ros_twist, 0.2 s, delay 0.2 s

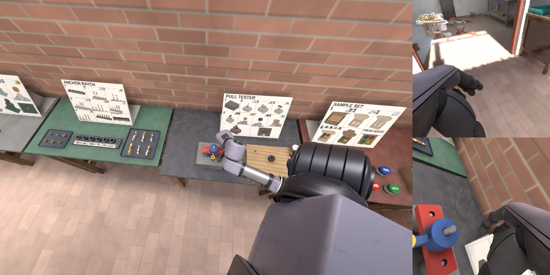R 293 -405 984, -8 -25 -97, 87 -49 6, 51, tips 15 1 124, 25 91 125, 5 43 74, -11 40 66, -27 38 60. L 231 326 981, 50 12 -86, 35 -94 7, 96, tips 15 12 123, 26 -105 124, 5 -106 125, -16 -106 122, -40 -102 103. Base. Head -59 63. Camera 192 -54 1748, 23 -39 -89, -86 -51 0

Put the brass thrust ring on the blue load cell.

right_twist: {linear: {x: -0.106, y: -0.145, z: -0.197}, angular: {x: 0.35, y: -0.14, z: -0.56}}
right_gripper: {position: 0.030}
right_thumb: {thumb_x: 0.001, thumb_y: 0.024, thumb_z: -0.002}
right_index: {index_x: 0.002, index_y: -0.009, index_z: 0.014}
right_middle: {middle_x: 0.000, middle_y: 0.000, middle_z: 0.000}
right_ring: {ring_x: 0.000, ring_y: 0.000, ring_z: 0.000}
right_little: {little_x: -0.002, little_y: 0.000, little_z: -0.005}
left_twist: {linear: {x: 0.000, y: 0.000, z: 0.000}, angular: {x: 0.00, y: 0.00, z: 0.00}}
left_gripper: {position: 0.096}
left_thumb: {thumb_x: 0.000, thumb_y: 0.000, thumb_z: 0.000}
left_index: {index_x: 0.000, index_y: 0.000, index_z: 0.000}
left_middle: {middle_x: 0.000, middle_y: 0.000, middle_z: 0.000}
left_ring: {ring_x: 0.000, ring_y: 0.000, ring_z: 0.000}
left_little: {little_x: 0.000, little_y: 0.000, little_z: 0.000}
cmd_vel: {linear: {x: 0.000, y: 0.000}, angular: {z: 0.00}}
head: {pan: 0.00, tilt: 0.00}
